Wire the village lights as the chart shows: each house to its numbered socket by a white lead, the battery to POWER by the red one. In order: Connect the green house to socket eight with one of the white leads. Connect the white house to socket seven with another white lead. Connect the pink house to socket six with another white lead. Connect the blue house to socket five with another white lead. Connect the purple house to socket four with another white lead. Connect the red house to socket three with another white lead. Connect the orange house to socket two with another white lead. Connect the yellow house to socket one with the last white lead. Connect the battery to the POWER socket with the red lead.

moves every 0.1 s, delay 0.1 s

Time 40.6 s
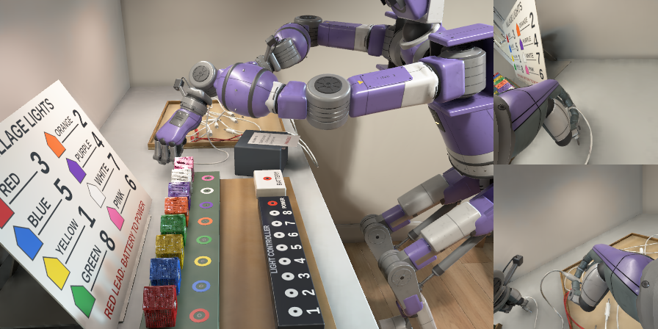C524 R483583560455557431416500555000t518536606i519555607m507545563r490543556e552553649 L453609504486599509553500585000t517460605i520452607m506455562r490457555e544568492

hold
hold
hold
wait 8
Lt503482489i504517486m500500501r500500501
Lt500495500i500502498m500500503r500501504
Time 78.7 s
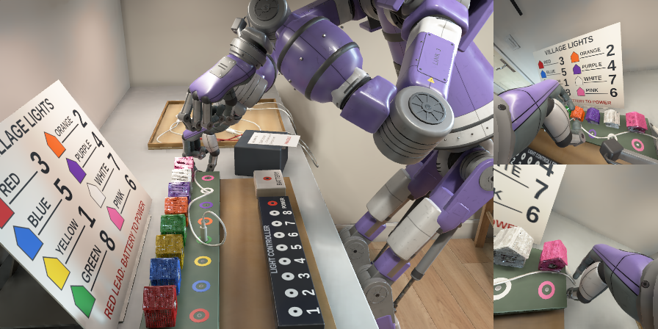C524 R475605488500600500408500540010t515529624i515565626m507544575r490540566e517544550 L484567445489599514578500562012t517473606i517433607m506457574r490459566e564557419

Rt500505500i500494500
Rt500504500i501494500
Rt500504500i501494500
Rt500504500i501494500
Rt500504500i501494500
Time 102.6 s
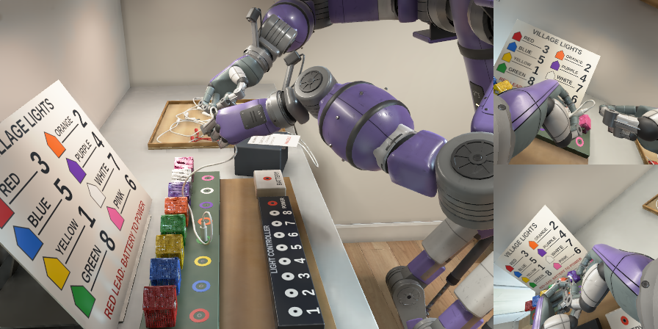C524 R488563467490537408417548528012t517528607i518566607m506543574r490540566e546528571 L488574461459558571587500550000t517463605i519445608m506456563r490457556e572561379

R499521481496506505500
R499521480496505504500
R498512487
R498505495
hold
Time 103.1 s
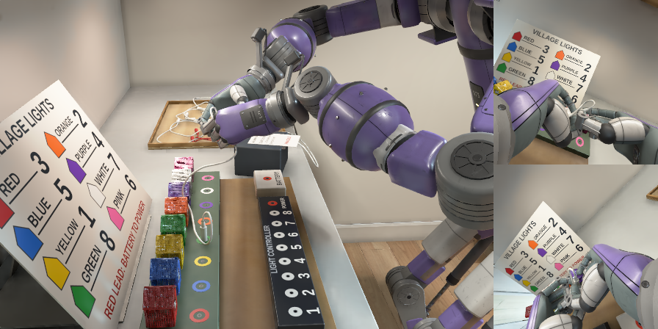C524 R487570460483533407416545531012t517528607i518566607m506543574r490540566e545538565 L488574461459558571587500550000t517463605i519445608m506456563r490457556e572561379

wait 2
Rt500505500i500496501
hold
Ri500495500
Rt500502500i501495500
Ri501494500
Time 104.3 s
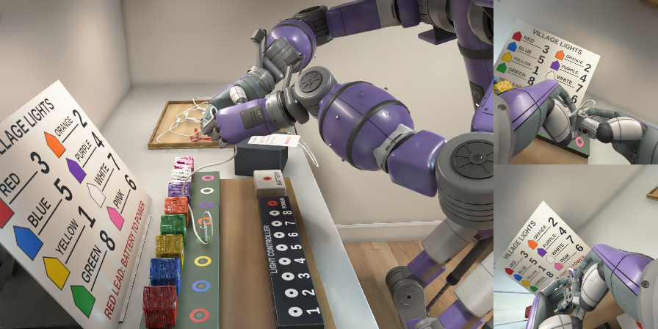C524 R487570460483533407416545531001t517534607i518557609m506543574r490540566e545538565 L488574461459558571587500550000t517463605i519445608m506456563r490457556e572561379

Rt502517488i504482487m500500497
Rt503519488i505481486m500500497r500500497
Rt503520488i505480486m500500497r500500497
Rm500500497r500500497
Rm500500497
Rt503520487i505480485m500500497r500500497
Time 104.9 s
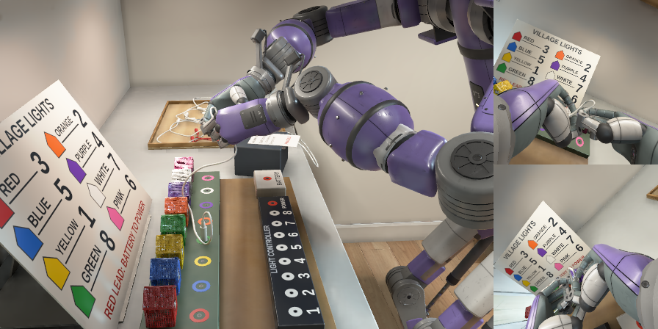C524 R487570460483533407416545531000t518535606i518556608m507543569r490540561e545538565 L488574461459558571587500550000t517463605i519445608m506456563r490457556e572561379

hold
Rm500500497r500501497 Lt503483491i503517489r500500501
Lt501497500i500501498m500500504r500501504
Rt502520487m500500497r500501498 Lt497516506i497482504m500501509r500501505
Lt497522506i496476504m500500508r500503507
Lt498525504i496474503m500500507r500502507
Rm500501499r500502499 Lt500514501i498487501r500501505
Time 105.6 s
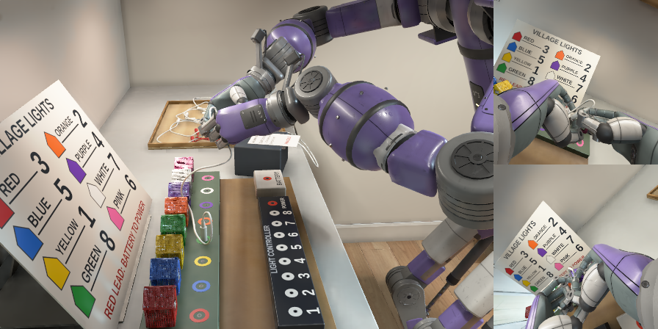C524 R487570460483533407416545531000t518535606i518556608m507543564r490541556e545538565 L488574461459558571587500550022t514479611i516426612m506456571r490460562e572561379

hold
Lt501500500m500500501
Li500501500
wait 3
L504496493
L511488480500499500500
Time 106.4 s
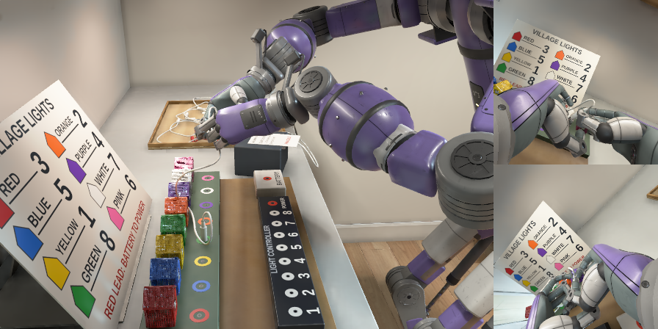C524 R487570460483533407416545531000t518535606i518556608m507544563r490543556e545538565 L488574461459558571587500550035t515487611i515419612m506456574r490460566e572561379

L517484466495498497500e515474472
L520486455487497491500
L520490449481496486500
L519495450477495484500
L518496450475495483500
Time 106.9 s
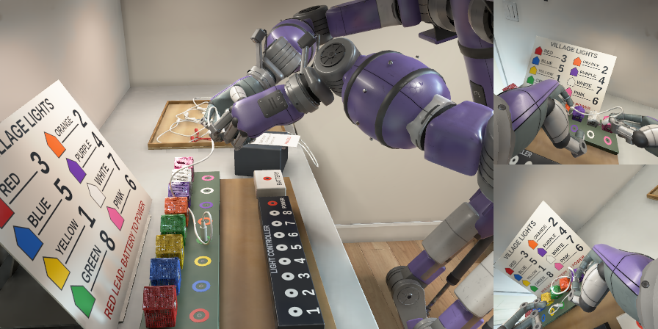C524 R487570460483533407416545531000t518535606i518556608m507544563r490543556e545538565 L497568440465575556584498555035t515487611i515419612m506456574r490460566e578548367

L517497448474495482500
L516497451475495482500e497478494
L514498456478495484500e496481496
L510499469484497488500
L505500485492499494500
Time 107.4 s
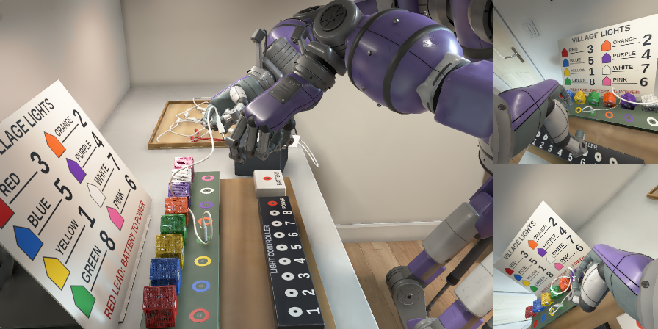C524 R487570460483533407416545531000t518535606i518556608m507544563r490543556e545538565 L506568414486597519578499562035t515487611i515419612m506456574r490460566e578536362

hold
hold
hold
R496499510502501499500
R494498515506502497500
R507502498513505494500
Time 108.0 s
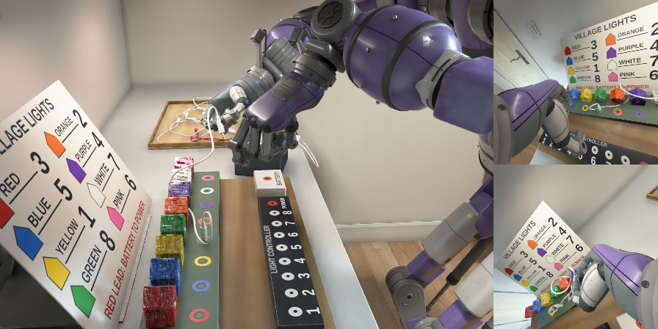C524 R487570461483534407417545532000t518535607i518556608m507544563r490543556e545538565 L507568412489598514578500563035t515487611i515419612m506456574r490460566e577535362

R524508473521508493500e475484459
R535512457526511496500e469487435
R536512455527512501500e472489420
R537513456526512507500e481496411
R536513458524512512500e491497406
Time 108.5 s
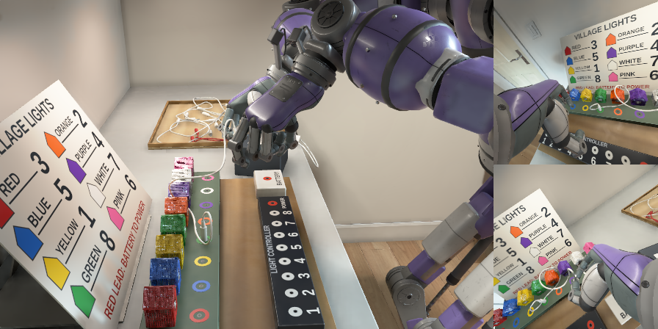C524 R499576448472567431427531561000t518535607i518556608m507544563r490543556e533531535 L507568412489598514578500563035t515487611i515419612m506456574r490460566e577535362

R533516462520511517500e504507411
R530521465517510519500e515527421
R520529477511507513500e520542452
R509534491504503506500e517543482
R502524499e510527498
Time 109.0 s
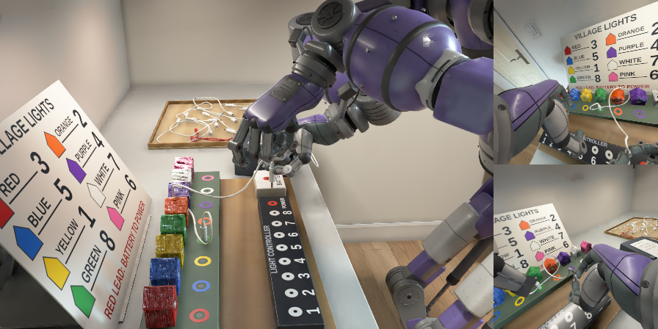C524 R511587434445573458435495576000t518535607i518556608m507544563r490543556e539544505 L507568412489598514578500563035t515487611i515419612m506456574r490460566e577535362

hold
hold
R500500500
hold
Ri505479484m500501499
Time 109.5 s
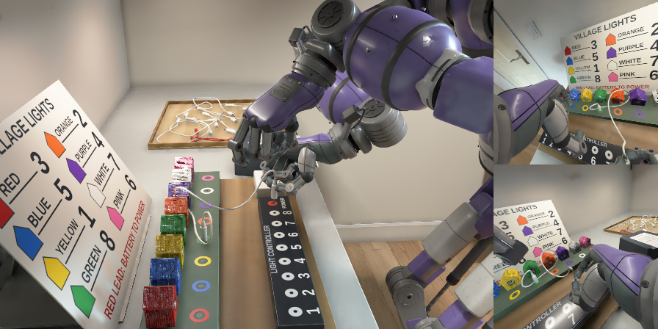C524 R512591434445572458435494576000t518535607i518556608m507544563r490543556e539546505 L507568412489598514578500563035t515487611i515419612m506456574r490460566e577535362

hold
hold
R500505500500500498500
R501509500500500497500e503510502
R501511500e504511502
R500509500500500499500e503508501
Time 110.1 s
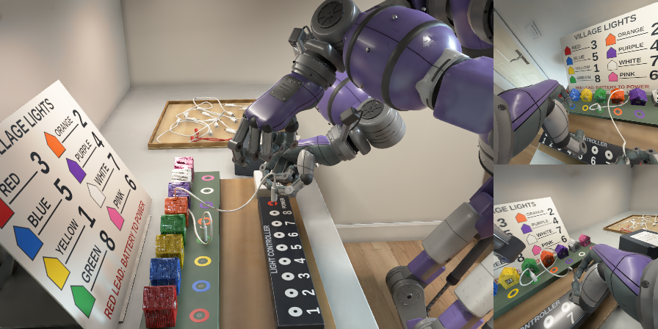C524 R512594434447573458435496576001t518535607i519556608m507545562r490543556e540549506 L507568412489598514578500563035t515487611i515419612m506456574r490460566e577535362

R500507500500500499500
R500506500
R500504500
hold
hold
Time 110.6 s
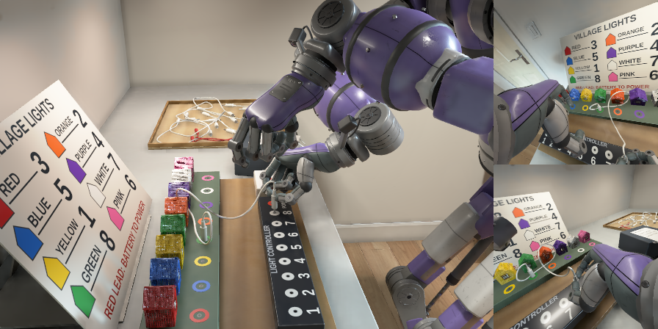C524 R512597434447574458435497576001t518535607i519556608m507545562r490543556e541550506 L507568412489598514578500563035t515487611i515419612m506456574r490460566e577535362

R500501500 L500500500
hold
hold
R500503500
R500506500
R500508500
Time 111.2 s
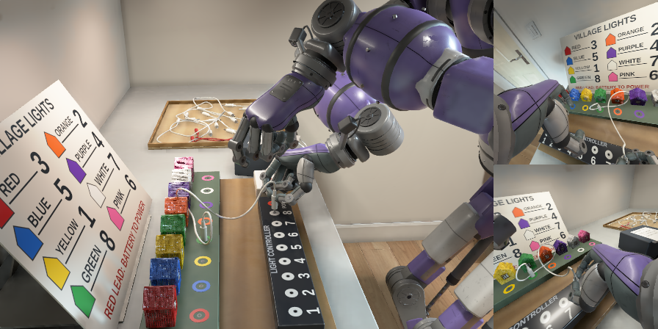C524 R512597434447574458435497576001t518535607i519556608m507545562r490543556e541550506 L507568412489598514578500563035t515487611i515419612m506456574r490460566e577535362

R500508500
R500507500
R500507500
R500507500
hold
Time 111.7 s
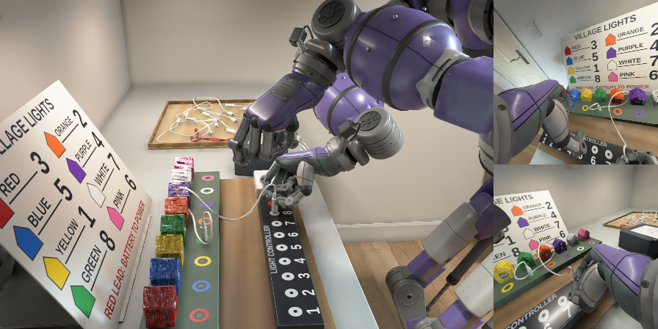C524 R512599434447574458435497576001t519534607i519556608m507545562r490543556e541551506 L507567412489598514578500563035t515487611i515419612m506456574r490460566e577535362

R500506500
R500506500
hold
hold
Re500499498
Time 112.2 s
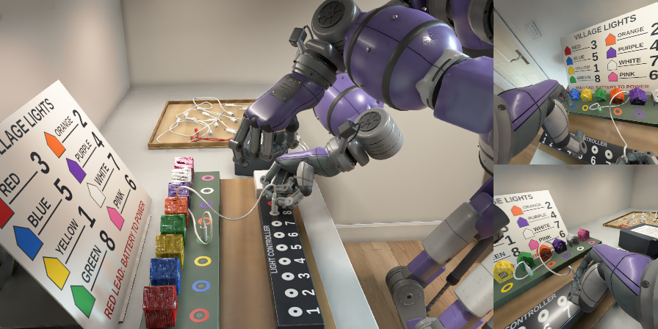C524 R512599434447574458435497576001t520534607i519556608m507545562r490543556e541551506 L507568412489598514578500563035t515487611i515419612m506456574r490460566e577535362

R500507500
Rt499521487
hold
hold
hold
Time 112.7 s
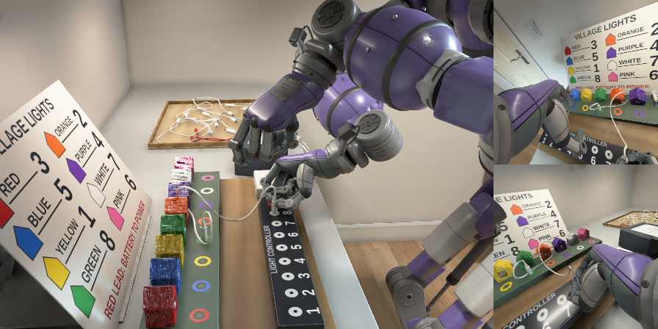C524 R512600434447574458435497576001t519534607i519556608m507545562r490543556e541551505 L507567412489598514578500563035t515487611i515419612m506456574r490460566e577535362

hold
R500502500t499511494i502489493 Lt501495495i502505495
R500500500t501500500i500499500 Lt501489495i502511495
Rt500499500i499501500 Li502511496
R500498500t500498500i498502500 Lt501490499
R504493504t500497500i499503499 Lt500499500i500505500
R509485508t500497500i500503500
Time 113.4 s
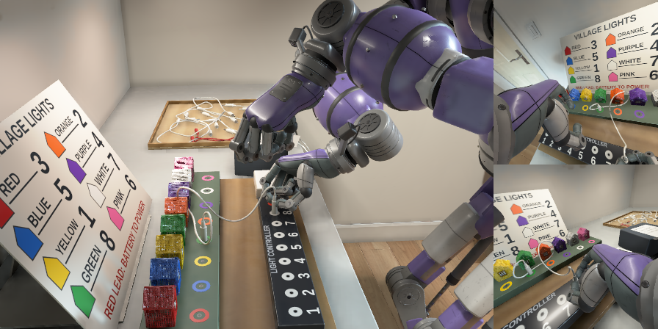C524 R512599434448574458435497576003t519533607i519557608m507545562r490543556e541550506 L507568412489598514578500563017t517475606i517430607m506456574r490460566e577535362

R514471511t499493500i499509500m500499504r500498504 Lt500502500i500503500
R517458514t499496500m500498507r500497506 Lt501498500
R514451518t498498500i499506500m500499508r500498507e484457507 Lt501496500i500501500
R509451520m500499507r500499506e482437506 Lt500499499i500502499
R503457521m500500505r500500504e486439510 Lt500495498i501506498m500500498r500500498
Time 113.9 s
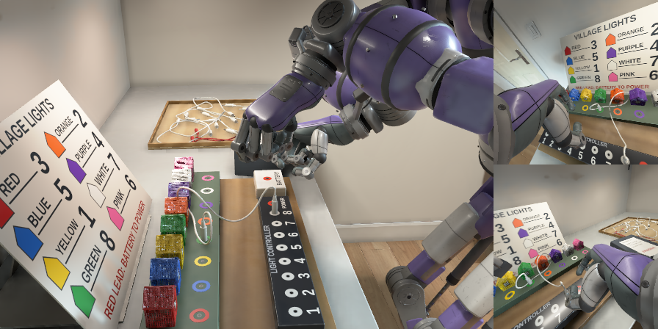C524 R519581441447574457434497575012t518527607i518566608m507544569r490541562e534534510 L507567412489598514578500563014t517474607i517433608m506456574r490460566e577535362

R500465519r500500503e492456512 Lt500500499i500501500m500501500r500500501
R499479512m500500502e496476509 Lt501495499i501504499m500500498r500500499
R500492505 Lt500500501i499497501m500500501r500500501
hold
Lt500502501
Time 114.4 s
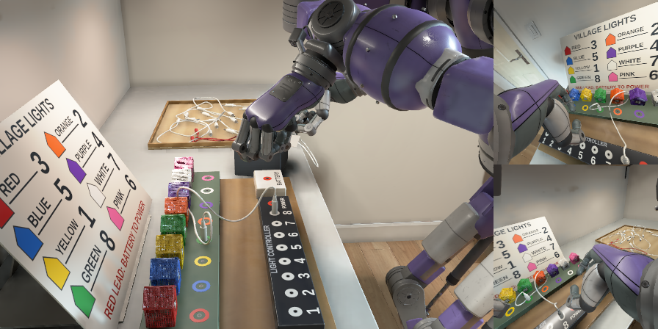C524 R519569448448574458434497575012t517527607i517566608m507543574r490541566e532522514 L507568412489598514578500563010t517471606i518436607m506457573r490460565e577535362

R499500500
hold
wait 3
B502496500
B504490500
B506484500
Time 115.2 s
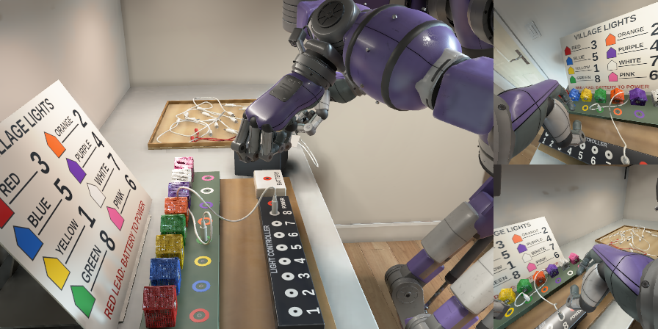C524 R519568448447574458435496576012t517527607i517566608m507543574r490541566e532522515 L507568412489598514578500563012t517473606i517434607m506457574r490460566e577535363

B508480500
B510475501
B511471501
B513468501
R500500501 B514465500
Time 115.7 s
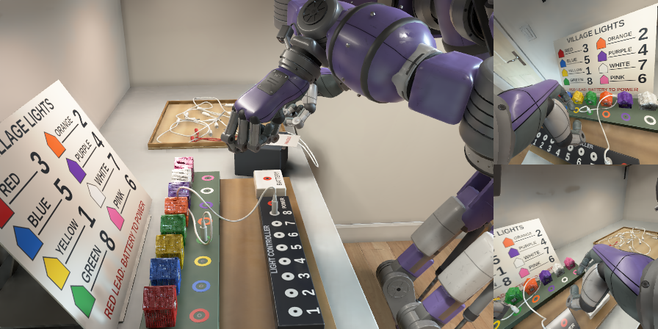C524 R514569459448574458435496576012t517527607i517566608m507543574r490541566e527522525 L502568423489598515578500563012t517473606i517434607m506457574r490460566e573535373

B515463500
B515462501
B515462501
B515461501
B515463501
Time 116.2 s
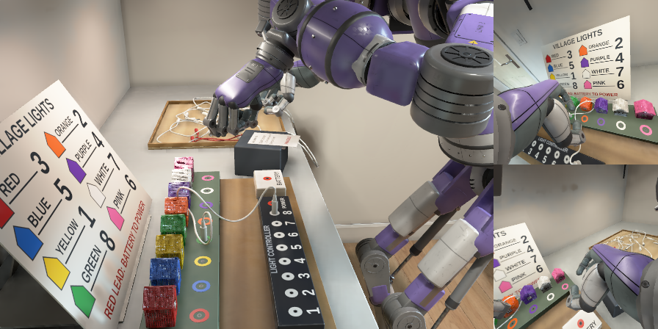C524 R506569477448574458434497575012t517527607i517566608m507543574r490541566e519522544 L494568442489598514578500563012t517473606i517434607m506457574r490460566e564535392

B514464501
B513466500
B512469500
B511474501
B509479501
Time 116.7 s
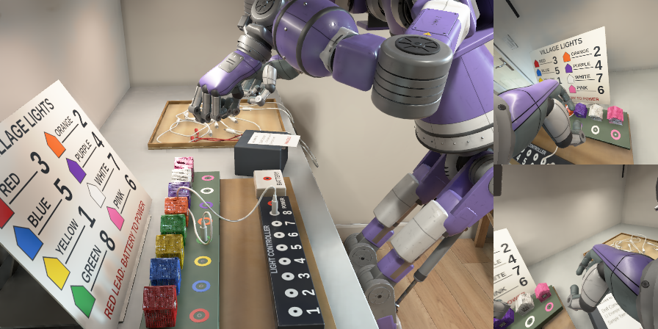C524 R497569497448574457434497575012t517527607i517566608m507543574r490541566e509522564 L485567461489598514578500563012t517473606i517434607m506457574r490460566e555535412

B507483500
B504488500
B502493500
hold
hold
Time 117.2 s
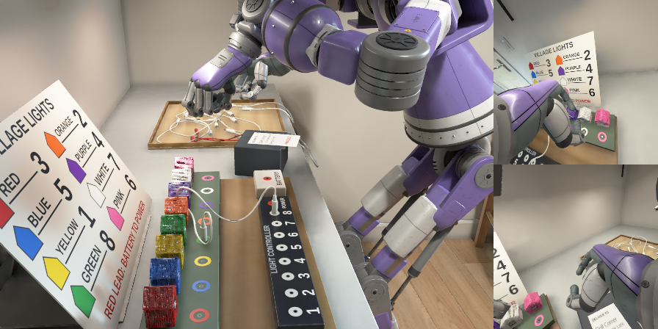C524 R494569503448574457434497575012t517527607i517566608m507543574r490541566e507522569 L482568467489598514577500563012t517473606i517434607m506457574r490460566e553535417

hold
hold
hold
R498502509495507495500e499496507 L500499504501500501500
R497504518489515489500e498492515 L500498508502500501500
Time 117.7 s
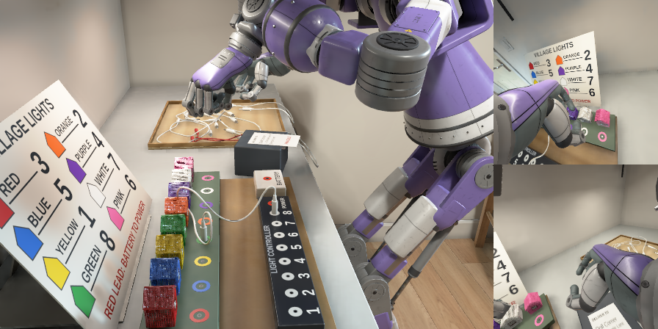C524 R495569503448574458434497575012t517527607i517566608m507543574r490541566e507522569 L482568467489598514577500563012t517473606i517434607m506457574r490460566e553535417

R495504525485520485500e497486524 L500497511502500502500
R495505527483522483500e498483528 L499497513503500502500
R496506529483524483500e499480532 L499496515504500503500
R496506529483525483500e501487534 L499496517504501503500
R497505530484526483500e502500538 L500496518504501503500
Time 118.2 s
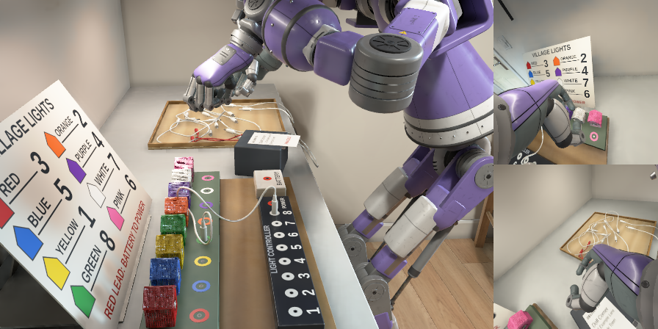C524 R492572516451575456471534589012t517527607i517566608m507543574r490541566e506514584 L482566474485597520577499563012t517473606i517434607m506457574r490460566e550537419

R497505532485527483500 L500496519504500504500
R498507532486526484500 L500496519504500504500
R497506532486527484500 L499495519504500503500
R498506531488528485500 L499495518504500503500
R499506532488528485500 L499495518504500503500
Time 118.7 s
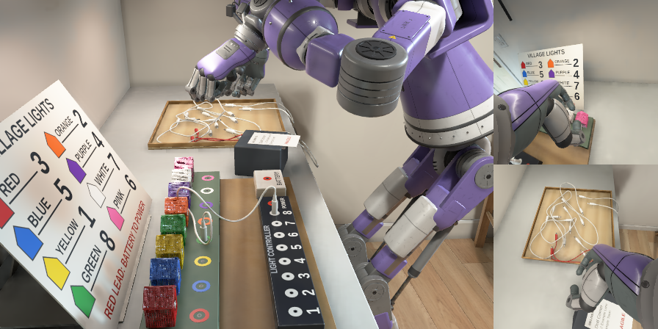C524 R491574531453577457522557579012t517527607i517566608m507543574r490541566e509519601 L482564483480594526578500563012t517473606i517434607m506457574r490460566e547539422

R500506533489529486500 L500496518504501503500
R500506534490529486500 L500496519505501504500
R501506535491530486500 L500496519505500504500
R501506535491530486500 L499496519504500504500
R501506535492530486500 L499495519504500503500e490502509
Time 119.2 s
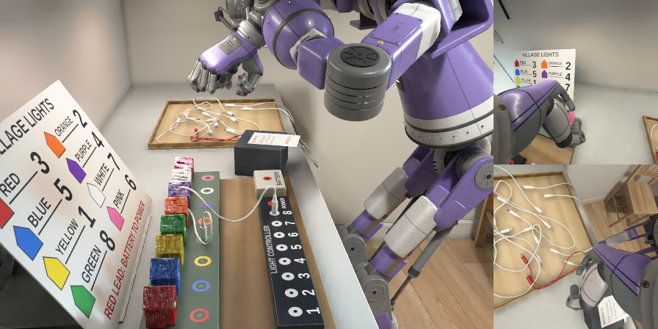C524 R491577548453582467570557543012t517527607i517566608m507543574r490541566e517526620 L481561493474591533578500562012t517473606i517434607m506457574r490460566e542542426

R502506535493530487500 L499496519504500503500e490501509
R502506537494532487500 L500495519505500503500
R503506537494532487500 L500496518504500504500
R503506538494532487500 L499495518504500504500
R503506538495531488500 L499496519504501503500
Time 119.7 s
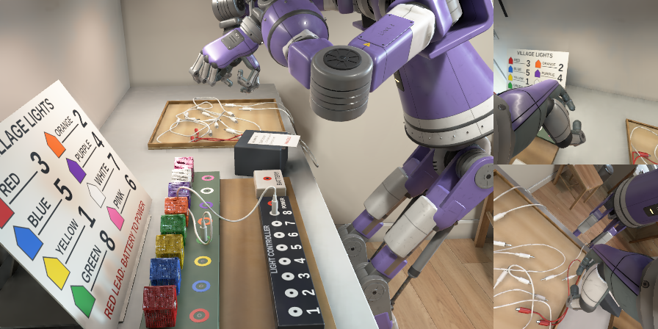C524 R493581567459589481591540490012t517527607i517566608m507543574r490541566e529529636 L480559502468586540578500562012t517473606i517434607m506457574r490460566e537543432

R503506539496532488500 L499496519505501503500
R503506539496531488500 L500496518505500503500
R503506540496532488500 L500496518504500504500
R503507541497533488500 L500496519504500504500
R503507541497532489500 L499496519504500503500
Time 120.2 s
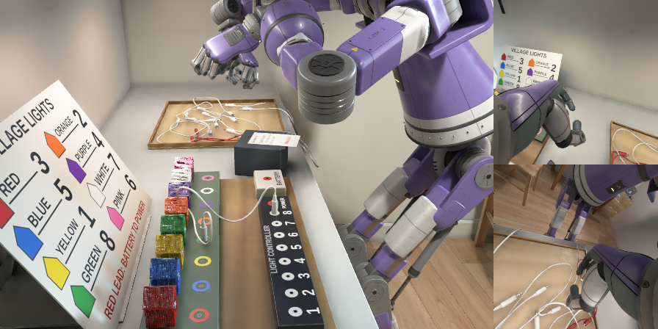C524 R495584590474596495573516433012t517527607i517566608m507543574r490541566e547529650 L480556513463580547579500562012t517473606i517434607m506457574r490460566e532547439

R503507543497532489500 L499496519505500503500e492502512
R503507543498532490500 L499496518504500503500
R502507542498532490500 L499496517504500504500
R501508543498533491500 L500497516504500503500
R501511542498532491500 L500497515503501503500
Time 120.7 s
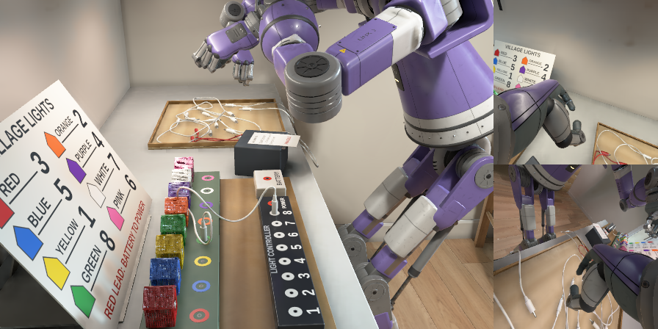C524 R497588610490600500531503405012t517527607i517566608m507543574r490541566e558526655 L479554522459575552579500562012t517473606i517434607m506457574r490460566e529548444

R499523531499523494500 L500497512503501502500
R497533518500513497500 L500498509502500502500
R498526507 L499499505
R499511502500502500500
R500500500500500500500
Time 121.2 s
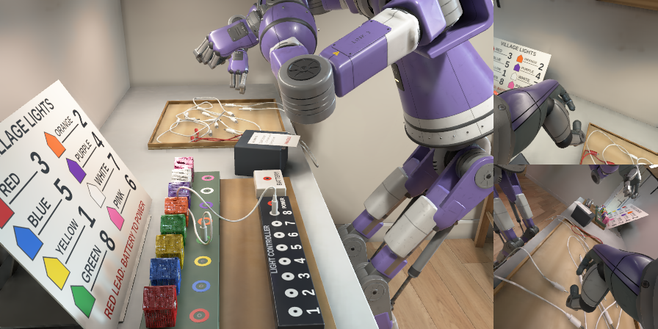C524 R497599624500600500496500400012t517527607i517566608m507543574r490541566e563527656 L479553528456571555579500561012t517473606i517434607m506457574r490460566e527550449

hold
L500500500
hold
hold
R501514499
R502528499
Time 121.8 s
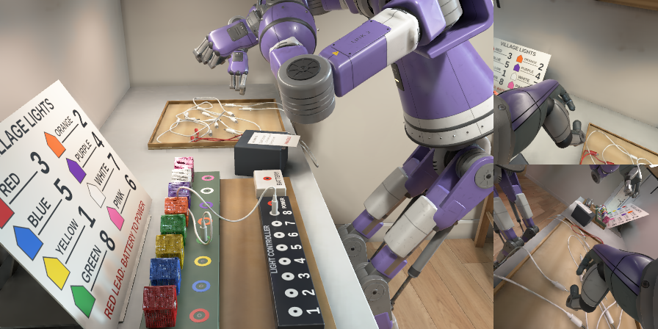C524 R497599624500600500496500400012t517527607i517566608m507543574r490541566e562528656 L479552528456571555579500561012t517473606i517434607m506457574r490460566e527550449

R502535499
R501530500
R501522500
R500512500
hold
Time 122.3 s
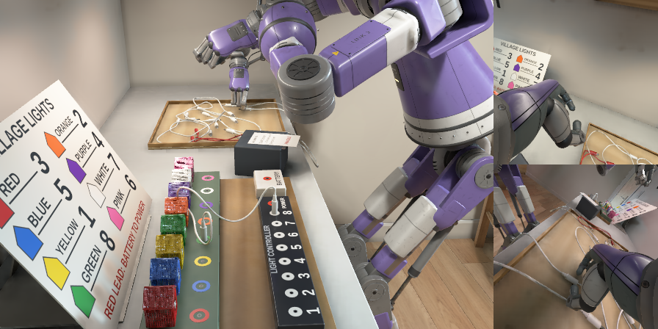C524 R497613624500600500496500400012t517527607i517566608m507543574r490541566e559532654 L479552528456571555579500561012t517473606i517434607m506457574r490460566e527550449

R500501500
hold
Rt500500499
hold
hold
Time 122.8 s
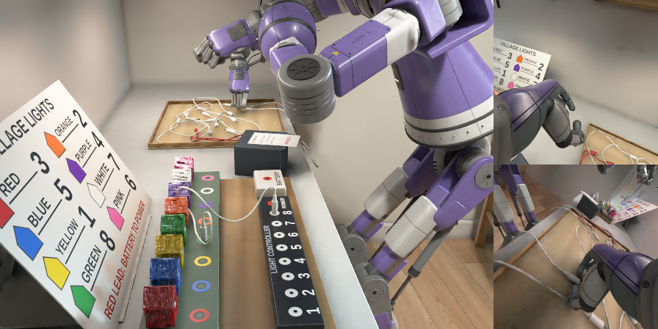C524 R497614624500600500496500400012t517528606i518566607m507543574r490541566e559533654 L479552528456571555579500561012t517473606i517434607m506457574r490460566e527550449

Rt500505500i500495500
hold
hold
Ri500496500
Rt500501500i500496500
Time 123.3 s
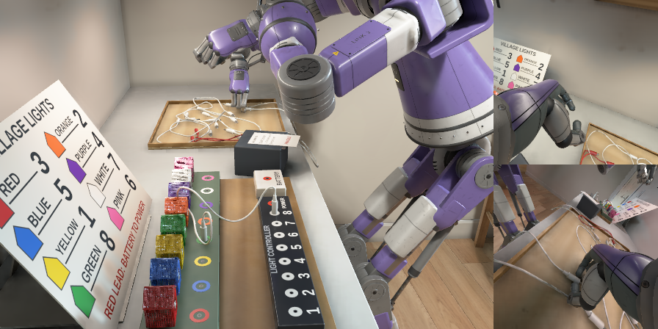C524 R497614624500600500496500400005t517532606i518562607m507543574r490541566e559533654 L479552528456571555579500561012t517473606i517434607m506457574r490460566e527550449

Rt500501500
Rt500503500i500496500
Rt500504500i500496501
Ri500496501
Rt501503498i501497498
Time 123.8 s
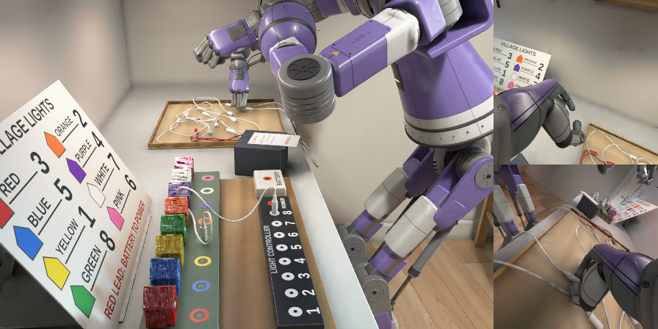C524 R497614624500600500496500400001t517535607i518557608m507543574r490541566e559533654 L479552528456571555579500561012t517473606i517434607m506457574r490460566e527550449

Rt501512493i502489493m500500498r500500498
Rt503519488i504482488m500500497r500500497
Rt503521487i504481487m500500497
Rm500500497r500500497
Rm500500497r500500497
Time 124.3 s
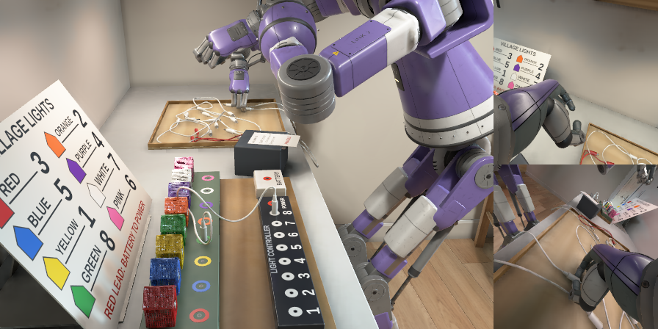C524 R497614624500600500496500400000t518537605i519556607m507543571r490541563e559533654 L479552528456571555579500561012t517473606i517434607m506457574r490460566e527550449

Rm500500497
Rm500500497r500500497
R500493500 L500501503502500499500
R500479500i504481487m500500497r500501497 L500503507503500498500
R496468492496504502500 L499505511505500496500
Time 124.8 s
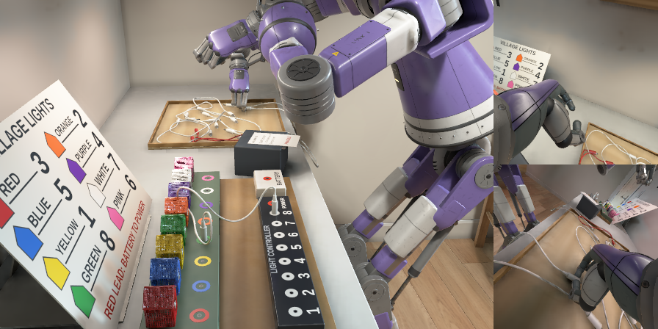C524 R497612624500600500496500400000t518537605i519556608m507543567r490541559e559532654 L479553529457570557579499561012t517473606i517434607m506457574r490460566e527550449

R489465478489511504500 L499506515506500495500
R483470466483517506500m500501498r500501499 L499508517508500494500e497506511
R479478459478521507500 L498509520509500493500
R479484459476523505500 L498510520509500493500
R480485460475524503500e504500501 L498510521509500493500
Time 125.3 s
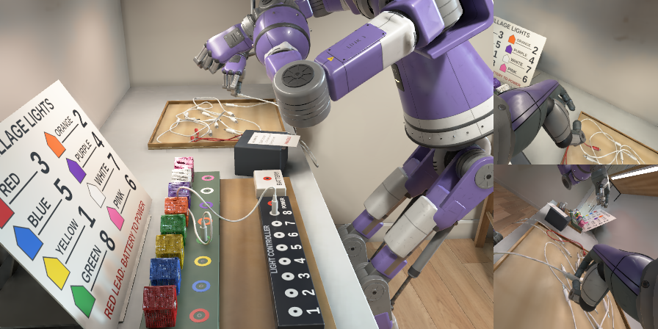C524 R490597608489596476472474407000t518537605i519556608m507544564r490542557e564529656 L479556537464567565578483560012t517473606i517434607m506457574r490460566e526553454

R482484464475525500500 L499510521509500493500
R483484469475526498500 L499509522509500493500
R485486473475526495500 L499509521509500493500
R486487477476526493500 L499510521509500493500e502509512
R488489480478524491500 L499510520509500493500e502508511
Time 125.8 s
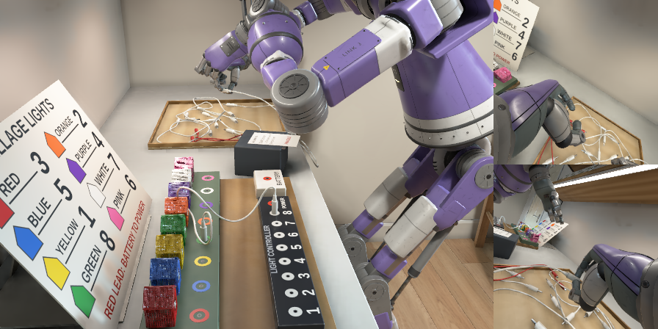C524 R481588591474580446437444446000t518537605i519556608m507544563r490542557e566530657 L478561549472560575575464556012t517473606i517434607m506457574r490460566e526559462

R490492484481521491500 L499509518508500494500e502508510
R492494487484519491500 L499508516507500495500
R494496491487515492500 L499506513506500496500
R496498492490512493500 L499505510504500497500
R497498493492509494500 L499504508503500498500
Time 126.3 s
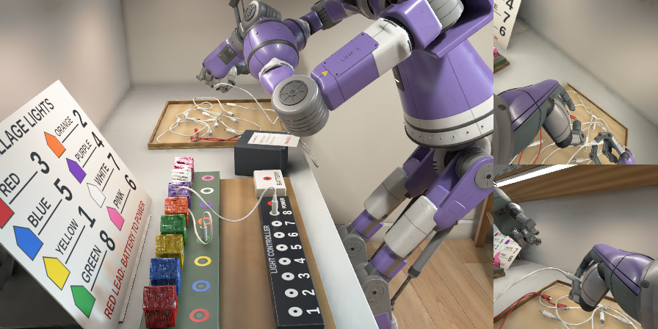C524 R476584583466567434417446488000t518537605i519556608m507544563r490542557e569538656 L478565558478552583570450550012t517473606i517434607m506457574r490460566e527563468

R499498495492509494500e529559479 L499504508503500498500
R498497498493509495500e528560472 L500503508503500498500
R497498498491512492500 L499505510502500498500
R496498494487517487500e521569446 L498508515502500498500
R497500493485522483500e515566435 L497510518502500499500
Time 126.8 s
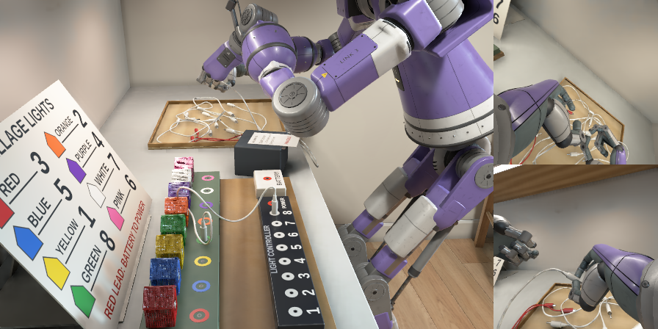C524 R475583579462561430409461515000t518537605i519556608m507544563r490542557e584573638 L477568564480549585568445548012t517473606i517434607m506457574r490460566e527565473

R498501494485524481500 L496510517
R500501493485523480500 L496509515501500500500
R501502493487520482500 L497507513
R501501494490515486500 L498505510
R500500496495507493500
